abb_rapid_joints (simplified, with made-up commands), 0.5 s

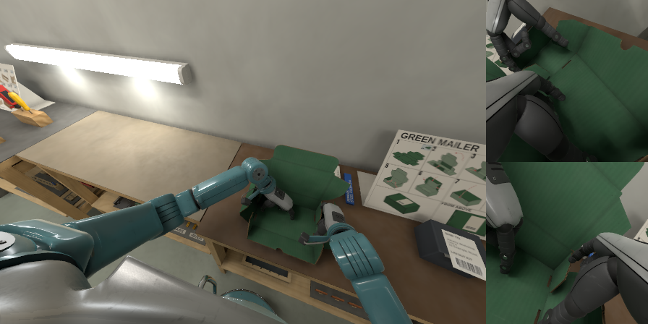R joints 6 20 -34 127 -15 -79 47, 418 -140 64, 20 5 -98, 97 -12 19, 70, tips 15 -13 123, 15 102 124, 6 43 74. L joints 39 12 -48 83 58 -72 -47, 429 -7 14, 0 0 -100, -2 100 0, 67, tips 16 9 122, 15 -102 124, 7 -44 74. Torso joints 351. Base. Head 19 47. Camera 126 26 587, 65 22 -73, 32 -95 0
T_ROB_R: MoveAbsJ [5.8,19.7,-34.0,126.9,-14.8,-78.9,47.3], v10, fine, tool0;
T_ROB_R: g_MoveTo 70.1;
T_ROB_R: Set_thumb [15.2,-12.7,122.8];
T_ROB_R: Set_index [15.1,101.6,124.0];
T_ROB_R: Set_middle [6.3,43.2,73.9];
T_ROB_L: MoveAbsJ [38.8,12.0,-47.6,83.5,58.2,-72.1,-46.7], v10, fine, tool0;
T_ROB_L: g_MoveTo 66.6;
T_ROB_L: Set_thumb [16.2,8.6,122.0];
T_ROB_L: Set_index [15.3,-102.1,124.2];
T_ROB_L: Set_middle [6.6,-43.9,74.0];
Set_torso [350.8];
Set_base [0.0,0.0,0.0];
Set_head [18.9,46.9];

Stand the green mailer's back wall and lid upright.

T_ROB_R: MoveAbsJ [6.1,19.2,-33.0,126.4,-10.7,-82.0,46.2], v30, fine, tool0;
T_ROB_R: g_MoveTo 54.9;
T_ROB_R: Set_thumb [14.6,-13.5,122.8];
T_ROB_R: Set_index [15.6,89.7,126.7];
T_ROB_R: Set_middle [6.4,43.5,73.7];
T_ROB_L: MoveAbsJ [39.3,11.2,-49.1,80.8,55.8,-72.4,-46.0], v30, fine, tool0;
T_ROB_L: g_MoveTo 51.9;
T_ROB_L: Set_thumb [14.7,7.7,122.1];
T_ROB_L: Set_index [14.8,-89.9,126.4];
T_ROB_L: Set_middle [6.6,-44.0,74.0];
Set_torso [349.7];
Set_base [0.1,0.0,0.0];
